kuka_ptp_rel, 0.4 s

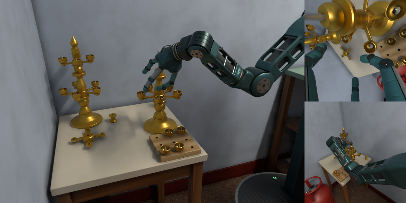R joints -1 41 90 -57 -86 -118, 658 -139 951, 42 -35 -84, -15 88 -45, 87, tips 0 -78 153, 19 11 153, -49 28 153. Torso joints 565. Base. Camera 890 656 1252, -25 -88 -41, -96 28 -3

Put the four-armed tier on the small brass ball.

PTP_REL {A1 0.00, A2 0.36, A3 -1.34, A4 -0.05, A5 0.40, A6 0.64}
GRIP(86.7)
SET_base({forward 38.2, left 0.0, turn_left 0.00})
